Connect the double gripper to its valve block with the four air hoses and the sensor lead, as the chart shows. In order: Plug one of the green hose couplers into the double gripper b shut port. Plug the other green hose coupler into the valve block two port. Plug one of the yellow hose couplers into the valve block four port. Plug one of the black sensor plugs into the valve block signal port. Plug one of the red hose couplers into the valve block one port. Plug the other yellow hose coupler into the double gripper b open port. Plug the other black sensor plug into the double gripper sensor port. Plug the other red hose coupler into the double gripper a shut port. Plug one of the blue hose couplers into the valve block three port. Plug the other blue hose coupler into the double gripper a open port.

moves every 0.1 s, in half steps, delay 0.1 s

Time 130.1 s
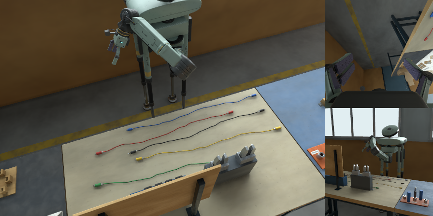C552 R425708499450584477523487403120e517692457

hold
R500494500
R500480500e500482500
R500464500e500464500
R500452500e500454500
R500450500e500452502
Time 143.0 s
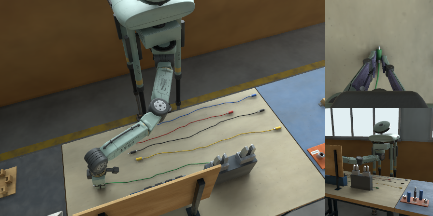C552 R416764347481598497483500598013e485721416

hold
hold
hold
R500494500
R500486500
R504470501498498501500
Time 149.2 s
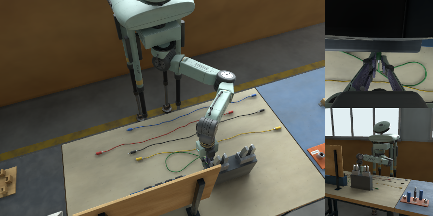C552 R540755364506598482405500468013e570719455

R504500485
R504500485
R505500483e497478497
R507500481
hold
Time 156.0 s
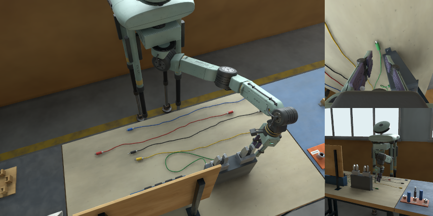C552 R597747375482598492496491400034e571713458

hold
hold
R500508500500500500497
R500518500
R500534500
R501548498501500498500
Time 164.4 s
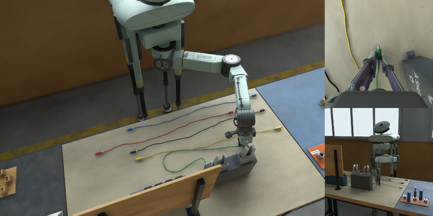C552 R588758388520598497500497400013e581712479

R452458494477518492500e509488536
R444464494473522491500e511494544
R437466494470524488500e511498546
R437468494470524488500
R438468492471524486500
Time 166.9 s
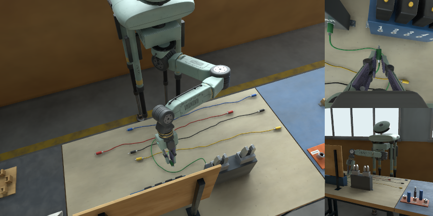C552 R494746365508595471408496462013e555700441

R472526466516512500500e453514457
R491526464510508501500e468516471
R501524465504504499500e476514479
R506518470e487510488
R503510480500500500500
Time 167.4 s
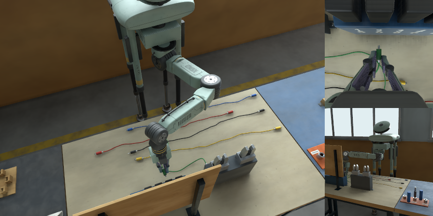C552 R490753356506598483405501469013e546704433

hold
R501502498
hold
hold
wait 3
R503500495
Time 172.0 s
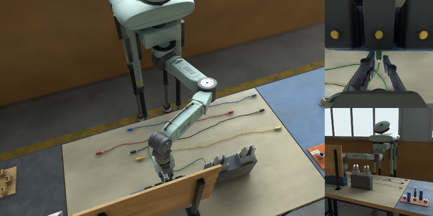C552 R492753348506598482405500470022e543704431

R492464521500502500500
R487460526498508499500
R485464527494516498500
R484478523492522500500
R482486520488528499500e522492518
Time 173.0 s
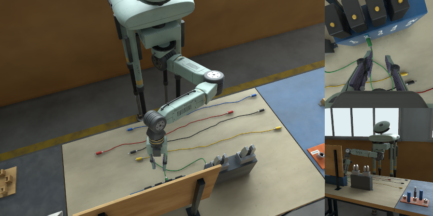C552 R485743358500594466400502505034e552700438

R479498517484534492500
R479496515484532492500e516496517
R479496515484532490500
R479498517487534488500
R479500515488532489500
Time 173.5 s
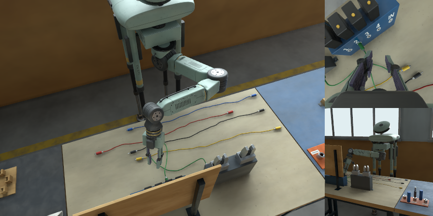C552 R479742363495588452408514535034e557701443

R479502515497532489500
R481502518503532488500
R480506520511532488500
R480508520517532490500e487494488
R479508517519532491500
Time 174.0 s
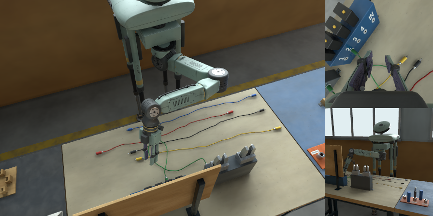C552 R474743368490589455424522561034e556701442

R481508518517532490500
R481508518517534492500
R481508518518534494500
R481508518518534496500
R481508518518534496500
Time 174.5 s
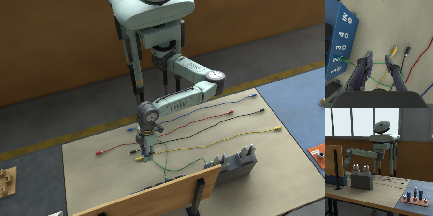C552 R469745372486595474447515583034e551702437

R478508519517536498500e480508482
R481508518515534498500e481506485
R483506516513530499500e481506485
R486504513512526501500
R489504510508518502500
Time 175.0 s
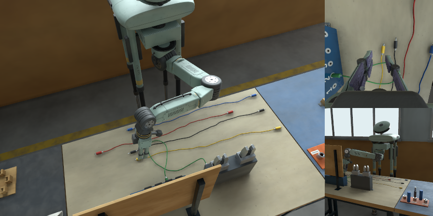C552 R464747377482598492474504597034e546705433

R494504507506512502500
hold
hold
hold
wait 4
R498508499
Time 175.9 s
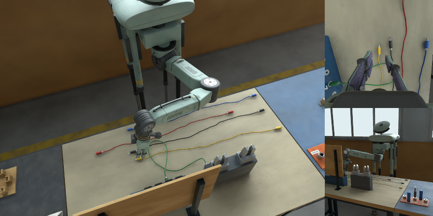C552 R463747378481598497482500598034e546706432

R498518499
R498534501
R500548500
R500554500e502522499
R500552500
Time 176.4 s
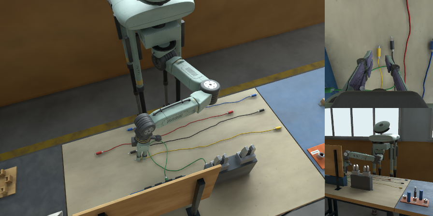C552 R462756378481598497482500598034e546711432

R499544502
R500536500
R500522500
R500512500
hold
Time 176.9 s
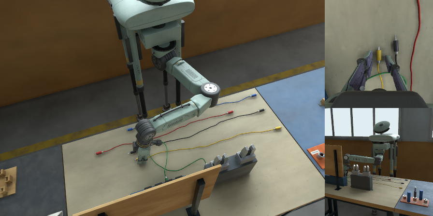C552 R462764378481598497482500598034e547715432

R500504500
R500504500501500498466
hold
hold
hold
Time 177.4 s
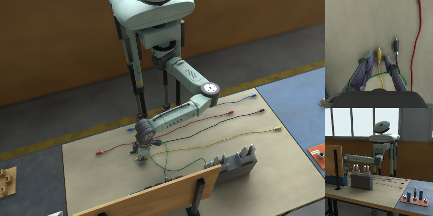C552 R462764378482598496482500598022e547714432

hold
hold
hold
hold
hold
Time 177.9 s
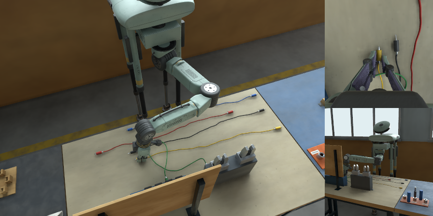C552 R462764378482598496482500598013e547715432

hold
R500494500
R500486500
R501472498498498501500
R501462496498494501500e499474502
R502458494496486499500
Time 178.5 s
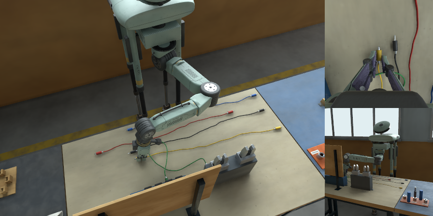C552 R462759378481598495480501598013e547712432

R501464490494478498500
R502472486490470499500
R503478482489466501500
R503482482487464503500
R503484482487462503500e504478507
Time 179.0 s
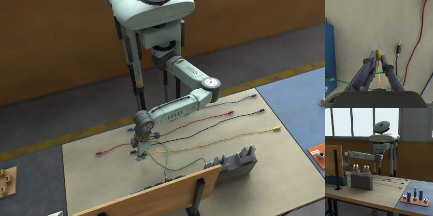C552 R463752374484597483455508589013e547706434

R503484482486462505500e508478510
R503484482486464505500
R503484482486464507500
R503484482485462509500
R503484482487464511500
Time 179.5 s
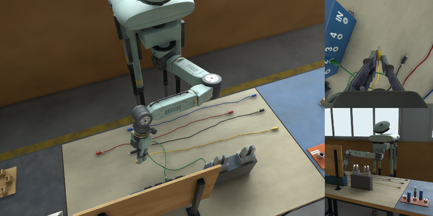C552 R464748369488593466428515567013e549702435

R503484482489464510500
R503488482494464509500e494488498
R503494482497464510500e491490496
R505500483506464510500e486490492
R504502485510464509500e479496486
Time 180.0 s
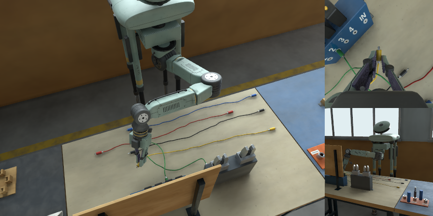C552 R464746365492591459409510540013e547700435

R502504484514464508500e475498483
R502506484515464506500
R502506484513464505500
R502506484513464505500
R502504484514464504500
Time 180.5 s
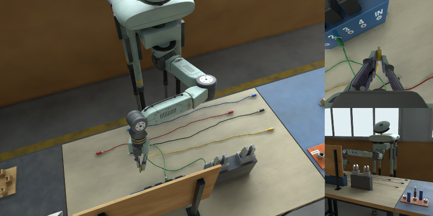C552 R465747361498595470400501509013e540700430

R504506485514462504500
R505506483512462501500e469494486
R505508481510464501500
R507510475506472500500
R508516471506478502500
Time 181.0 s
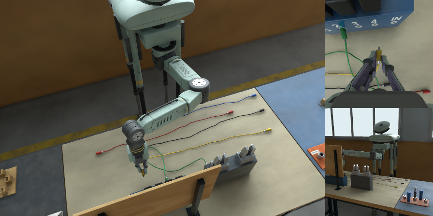C552 R466749356505598480403500477013e532700426

R511520466504486501500
R512520464
R508516471498498499500
R505512481
hold
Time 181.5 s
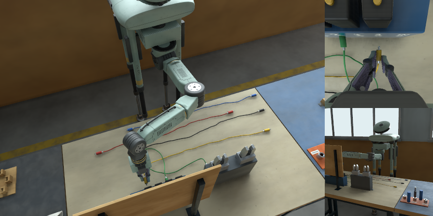C552 R468754348506598482405500470013e528703423

R501502498
hold
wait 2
R500500500502500501500
hold
hold
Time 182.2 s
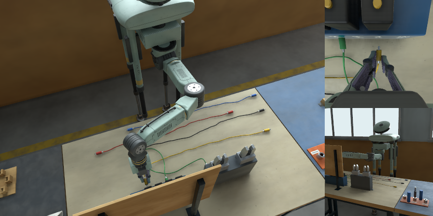C552 R469754348505598483405500470013e527703423

R502498494
R505498489
R509500482500498500500
R510502478e490494497
R508500479498498499500e490494497
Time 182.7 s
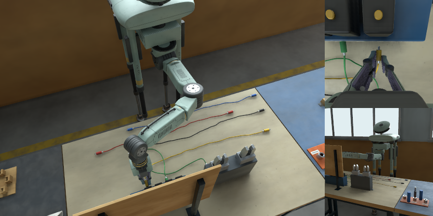C552 R470754344506598483405500469013e526703423

R506498483
R504500485
R504500485
R506500485
R506500485
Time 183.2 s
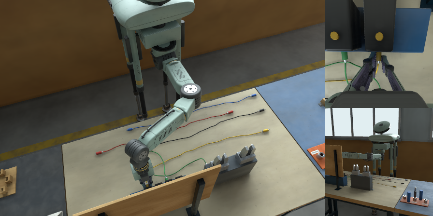C552 R471754341506598483405500469013e523704422

R506500483
R507500481
R507500481
hold
R503500490
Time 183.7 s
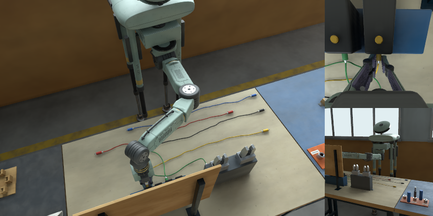C552 R471754340506599485405501469013e522704421

R501500498
hold
R501500498
hold
hold
hold
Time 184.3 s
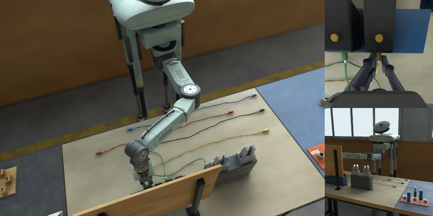C552 R471754341506598483405500469013e523704422

R500500500
R499500504
hold
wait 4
R499500502502500501510
R499500502502500501509
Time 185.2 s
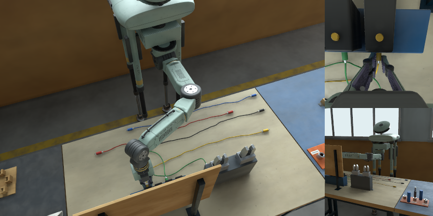C552 R471754341506598482405500469014e524704422

hold
hold
hold
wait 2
R499494504
R497484510500500500512
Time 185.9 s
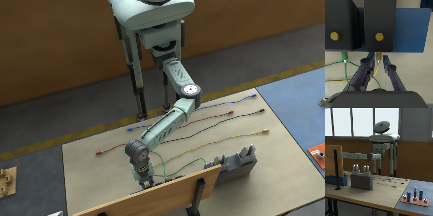C552 R471753341506598483405500469022e524704422

R495472517
R491464525498504499500e512474509
R488462530496510501500
R488464532492516500500
R489476532489522501500
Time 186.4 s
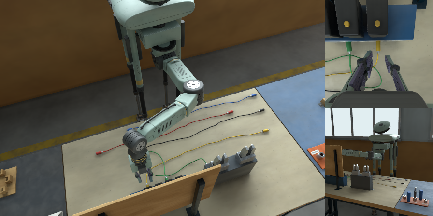C552 R469745348504598479403499475034e528698425

R488486532485528500500
R488492530482532499500
R488492530482536499500e547496527
R490494530482536497500
R488494530480534497500
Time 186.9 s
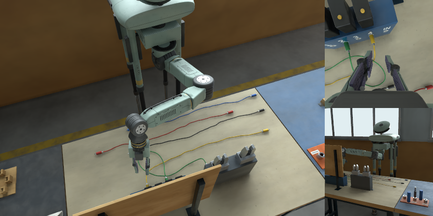C552 R466742356497593463400498504034e540697431

R488494530479532494500
R488494532479532494500
R488494530479532492500
R488496530481532493500e527498522
R488498530486532490500e524492521
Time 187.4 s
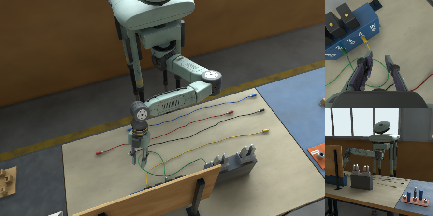C552 R463740364489585448406508533034e549698437

R489500532493530488500
R489504532504530486500
R489508532512532487500
R488510532516532486500
R488512532518532486500
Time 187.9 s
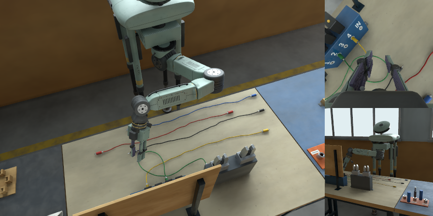C552 R460742372485588454420517558034e551697438

R489512532520532487500
R489512532520532489500
R489510532519534491500e490502491
R489510532519534492500
R489512532519534492500
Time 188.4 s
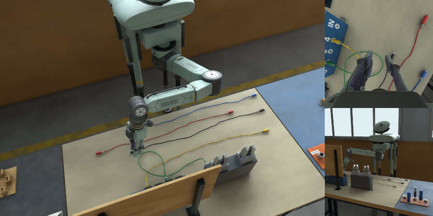C552 R457745381483595475443512582034e548698436

R489512532518534494500
R490510530518532496500
R491508525515526498500
R494506517511520499500
R495504511507512498500
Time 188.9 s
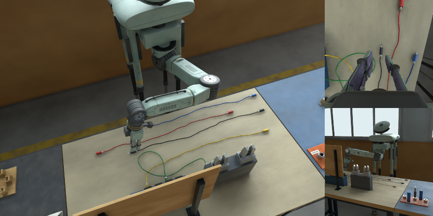C552 R455747388482598492466501594034e545702433

R498502506502506499500
hold
hold
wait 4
R500508500500500500489e498498499
R500518500e502502501
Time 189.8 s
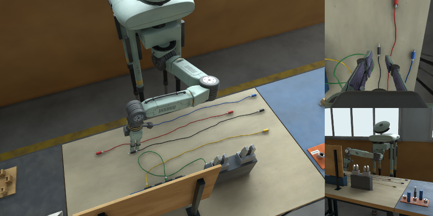C552 R454747388482598494469500595034e545703432

R499534502e501512498
R499546502e504520499
R500554500502502501500
R500552500
R498546499
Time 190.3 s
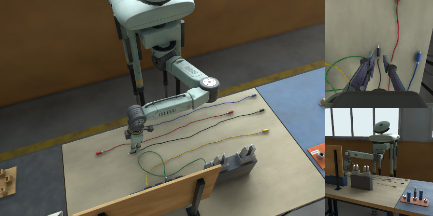C552 R454758388482598495470499595023e545708432

R498534499
R500522500
R501514502
hold
hold
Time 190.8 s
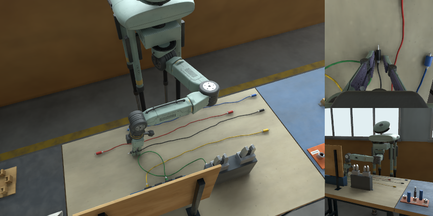C552 R454764389482598495470500595023e546711432

hold
R500504500500500500477
hold
hold
hold
R500502500
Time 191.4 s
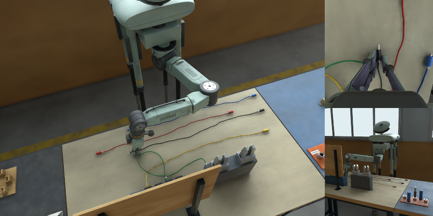C552 R454764388483598494470500595012e546711432

hold
hold
hold
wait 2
R500494500
R500486500
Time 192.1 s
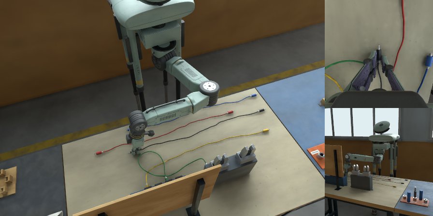C552 R454764388482598494470500595012e546711432

R499472498500496500500e498476501
R499462496498494499500
R498458491494488500500
R500462485491480502500
R500468477489472503500
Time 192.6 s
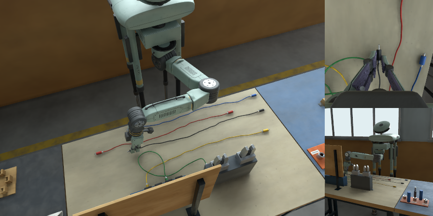C552 R454756387483598491464502593012e546705432

R499472473486468505500
R499478473484466506500
R499478471483464508500e502480507
R499478471483464508500e502480507
R499478471485466511500e502482507
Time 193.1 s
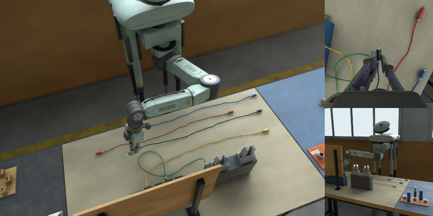C552 R454750380483595473437511577011e546700434

R499480471484466512500
R499478471484466512500
R497480472484468512500
R497482472486468513500
R499488473493468513500
